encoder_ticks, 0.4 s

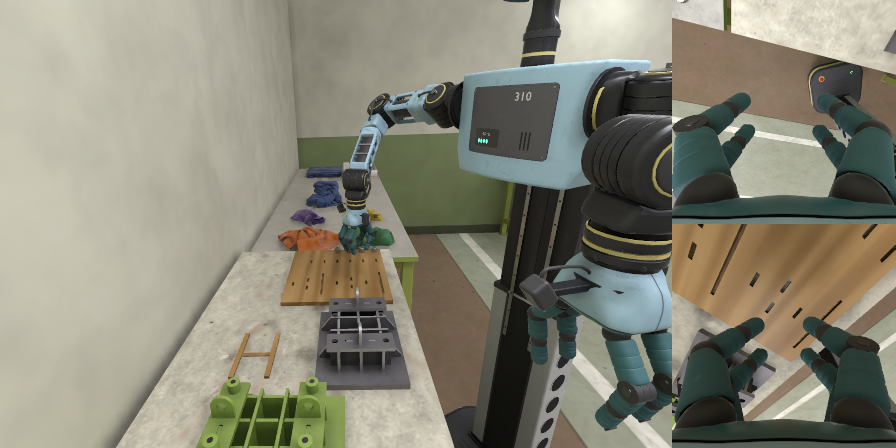R joints 39 90 -83 124 -118 55 31, 285 -363 136, 0 0 -100, -98 -22 0, 36, tips 18 -26 131, 19 26 131, -19 26 131, -19 -26 131. L joints 82 81 -87 110 -93 87 -74, 422 378 312, 0 0 -100, -24 -97 0, 63, tips 19 39 131, 19 -40 131, -19 -40 131, -19 40 131. Torso joints 936. Base. Camera 757 512 583, -39 -85 -35, -90 43 -3
2489,3075,1109,3462,703,2672,2397,36,18,-26,131,19,26,131,-19,26,131,-19,-26,131,2983,2966,1064,3301,992,3033,1201,63,19,39,131,19,-40,131,-19,-40,131,-19,40,131,936,0,0,2048

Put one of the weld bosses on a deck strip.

2421,3213,1052,3412,770,2486,1996,36,18,-26,131,19,26,131,-19,26,131,-19,-26,131,2984,2965,1064,3300,991,3033,1202,63,19,39,131,19,-40,131,-19,-40,131,-19,40,131,936,0,0,2048
